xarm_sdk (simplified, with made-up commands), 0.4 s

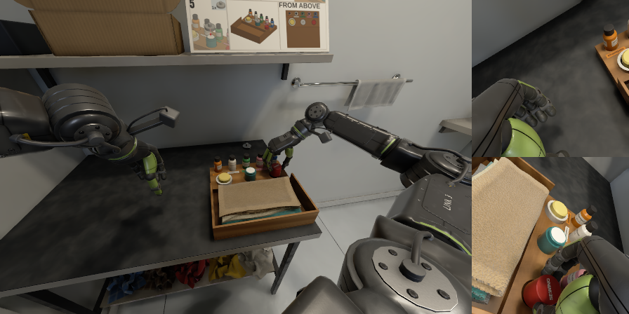R 397 -431 69, 1 1 -100, 51 86 1, 31, tips 15 23 124, 24 68 125, 6 69 125, -10 43 56, -22 41 51. L 438 -46 160, -16 -6 -99, -96 25 14, 46, tips 15 -16 124, 21 -77 125, 4 -78 125, -13 -78 122, -28 -80 109. Base. Head -33 35. Camera 94 -51 443, 68 -45 -58, -55 -84 0
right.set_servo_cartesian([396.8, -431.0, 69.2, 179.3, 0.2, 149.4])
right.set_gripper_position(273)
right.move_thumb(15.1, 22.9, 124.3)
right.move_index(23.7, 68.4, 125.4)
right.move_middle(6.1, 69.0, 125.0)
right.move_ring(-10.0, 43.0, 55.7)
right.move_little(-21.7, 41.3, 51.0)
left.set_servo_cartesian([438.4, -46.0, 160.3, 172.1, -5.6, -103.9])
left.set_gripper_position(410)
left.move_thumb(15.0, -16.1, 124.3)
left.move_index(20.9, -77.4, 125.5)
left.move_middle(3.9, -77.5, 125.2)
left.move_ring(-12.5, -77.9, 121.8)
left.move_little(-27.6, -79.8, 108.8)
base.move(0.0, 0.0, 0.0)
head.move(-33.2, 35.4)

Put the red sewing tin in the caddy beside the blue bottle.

right.set_servo_cartesian([396.9, -429.2, 66.9, 179.3, 0.2, 149.4])
right.set_gripper_position(141)
right.move_thumb(16.1, 37.7, 120.8)
right.move_index(22.6, 60.0, 123.5)
right.move_middle(5.6, 61.6, 122.3)
right.move_ring(-10.3, 42.5, 55.8)
right.move_little(-21.3, 41.3, 51.0)
left.set_servo_cartesian([438.6, -46.1, 160.2, 172.1, -5.6, -103.9])
left.set_gripper_position(409)
left.move_thumb(15.1, -15.9, 124.4)
left.move_index(20.8, -78.1, 124.9)
left.move_middle(4.0, -77.9, 125.3)
left.move_ring(-12.8, -77.5, 121.9)
left.move_little(-27.8, -79.3, 109.0)
head.move(-33.1, 35.4)
